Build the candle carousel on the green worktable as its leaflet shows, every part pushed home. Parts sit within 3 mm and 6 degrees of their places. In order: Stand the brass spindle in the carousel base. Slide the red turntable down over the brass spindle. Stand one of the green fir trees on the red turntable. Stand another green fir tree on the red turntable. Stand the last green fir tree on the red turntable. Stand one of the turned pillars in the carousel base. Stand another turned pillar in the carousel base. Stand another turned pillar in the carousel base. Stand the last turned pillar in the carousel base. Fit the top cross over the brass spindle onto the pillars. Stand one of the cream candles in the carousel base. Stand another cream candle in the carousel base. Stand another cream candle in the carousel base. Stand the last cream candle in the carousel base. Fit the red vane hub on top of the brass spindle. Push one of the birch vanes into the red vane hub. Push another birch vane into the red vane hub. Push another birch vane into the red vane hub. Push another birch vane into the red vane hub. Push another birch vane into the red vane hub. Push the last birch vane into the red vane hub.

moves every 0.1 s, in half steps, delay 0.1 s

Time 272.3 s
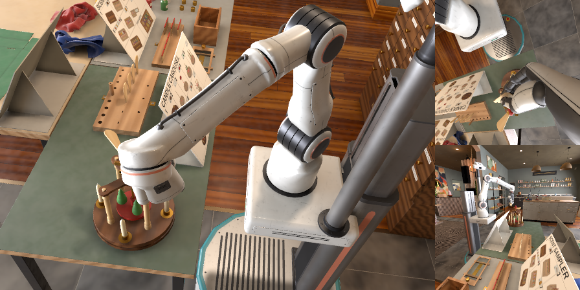C548 R477688406470541586538588472000t523559676i531580677m506578675r486557594l470556585e556605420

R514514451522474487500
R513518449522474487500
R514520451523474488500
R512520455523474488500
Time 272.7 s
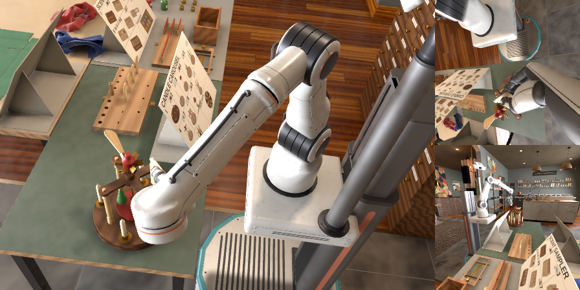C548 R479691393454529584552585499000t523559676i531580677m506578675r486557594l470556585e551608409

R511522457523474488500
R510524459523476488500
R506528467522476489500
R499528478520478490500
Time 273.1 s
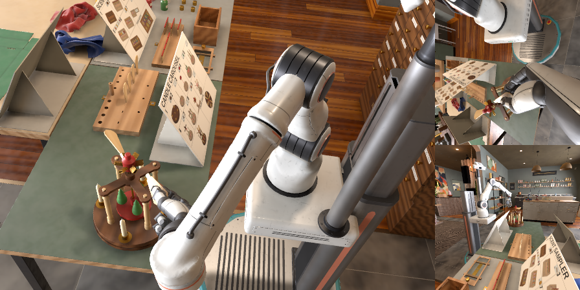C548 R481695382440519578558578525000t523559676i531580677m506578675r486557594l470556585e549614398

R489524505514486495500
R480518524506494498500
R485508523
hold
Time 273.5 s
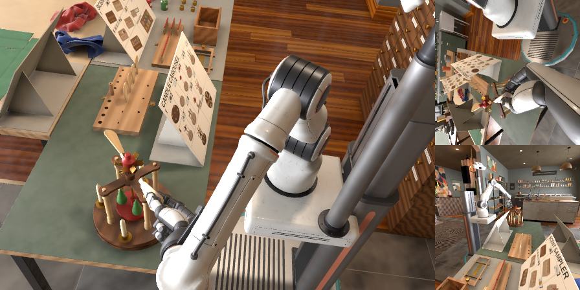C548 R477700383434515574557573537000t523559676i531580677m506578675r486557594l470556585e547617394

R501498502
hold
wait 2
R501500504
R499500506
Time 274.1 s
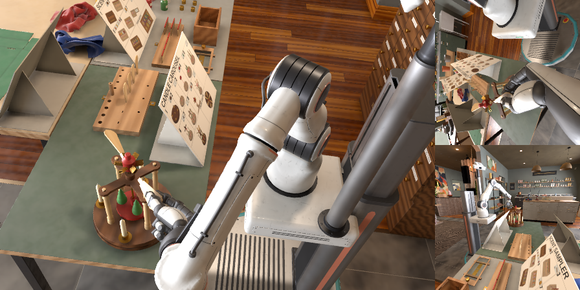C548 R477700384434515574557573537000t523559676i531580677m506578675r486557594l470556585e547616394

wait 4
R501498502
hold
hold
R497496510497502502500
R493494517493502507500
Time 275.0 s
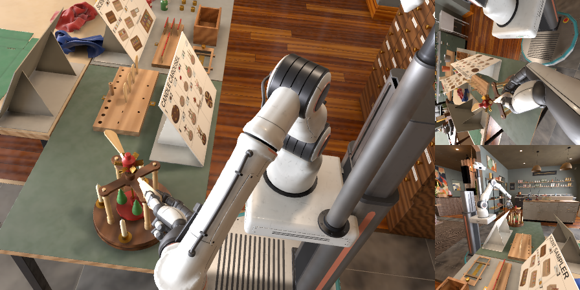C548 R477700384434515574557573536000t523559676i531580677m506578675r486557594l470556585e547616394

R492494523491502509500
R492494520490502507500
R493496515
R495500511498500501500
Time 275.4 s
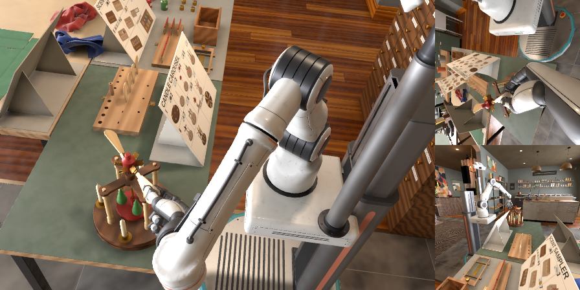C548 R475699388435515574554578531000t523559676i531580677m506578675r486557594l470556585e548614398

R497502510
R497502510
R497504507
R499504506
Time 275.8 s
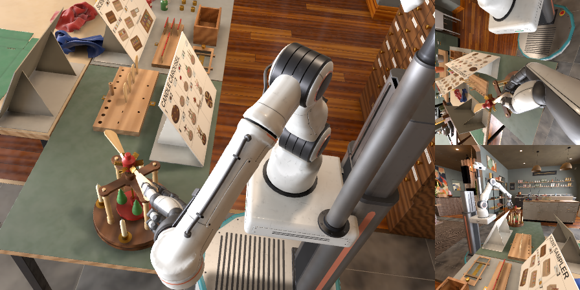C548 R474700390434516574553579531000t523559676i531580677m506578675r486557594l470556585e548613399

R499504506497500500500
R499500506495500496500
R497488507487500492500
R494476509482500488500
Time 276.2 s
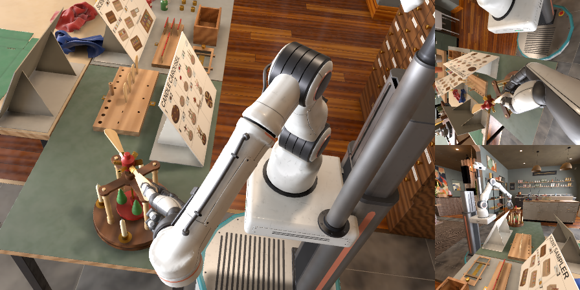C548 R473701390435517574554579529000t523559676i531580677m506578675r486557594l470556585e548613400

R492476513481500487500
R492482513482500488500
R495488511490500493500
R499494506496500498500
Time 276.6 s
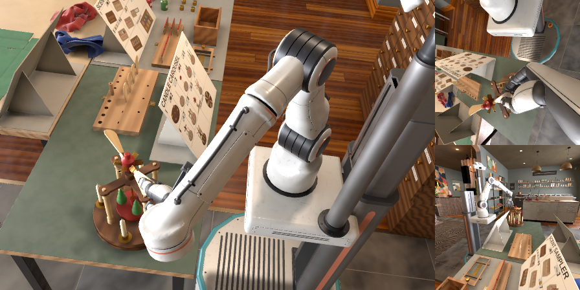C548 R472698392437533570561577519000t523559676i531580677m506578675r486557594l470556585e550610407

hold
hold
hold
hold
hold
